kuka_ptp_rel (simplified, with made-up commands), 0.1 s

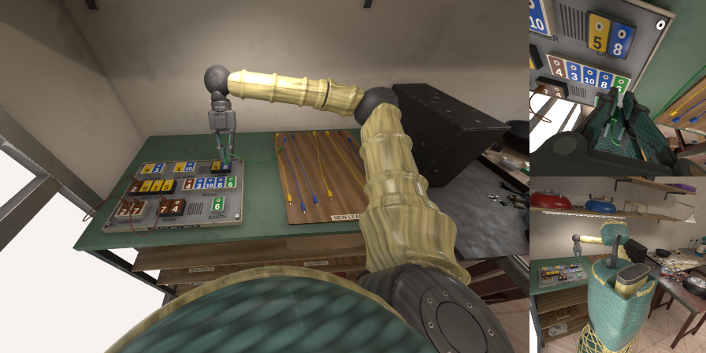R joints 98 41 92 105 126 99 87, 618 -90 136, -44 14 -89, -32 -95 1, 11. Torso joints 499. Base. Head -22 46. Camera 126 -32 529, 64 -26 -72, -38 -93 0

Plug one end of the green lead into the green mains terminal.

PTP_REL {A1 1.95, A2 -0.47, A3 0.35, A4 0.50, A5 0.08, A6 0.33, A7 1.31}
GRIP(0.0)
SET_torso({t1 1.0})
